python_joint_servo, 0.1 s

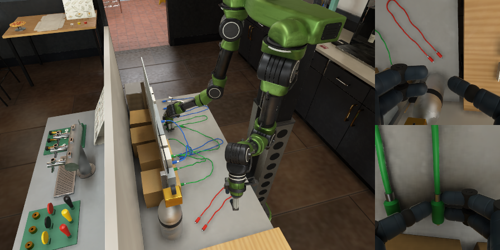R joints 25 3 57 -47 -41 -93, 416 -432 1, 8 1 -100, -19 98 0, 11, tips 0 -15 129, 12 13 131, -12 14 131. L joints 40 -11 135 -17 -99 -147, 301 426 352, 0 -18 -98, 19 97 -18, 23, tips 0 21 130, 12 -19 130, -12 -19 131. Torso joints 816. Base. Camera 590 912 1229, -17 -73 -66, -97 25 -2
right.servo_j([0.445, 0.057, 0.993, -0.825, -0.713, -1.630])
right.gripper.move(0.011)
right.move_thumb(0.000, -0.015, 0.129)
right.move_index(0.012, 0.013, 0.131)
right.move_middle(-0.012, 0.014, 0.131)
left.servo_j([0.705, -0.184, 2.356, -0.298, -1.728, -2.569])
left.gripper.move(0.023)
left.move_thumb(0.000, 0.021, 0.130)
left.move_index(0.012, -0.019, 0.130)
left.move_middle(-0.012, -0.019, 0.131)
torso.move(0.816)
base.move(0.000, 0.000, 0.000)

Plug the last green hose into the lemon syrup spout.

right.servo_j([0.445, 0.059, 0.982, -0.824, -0.710, -1.627])
right.gripper.move(0.000)
right.move_thumb(0.000, -0.006, 0.123)
right.move_index(0.012, 0.007, 0.127)
right.move_middle(-0.012, 0.006, 0.126)
left.servo_j([0.704, -0.183, 2.356, -0.299, -1.730, -2.568])
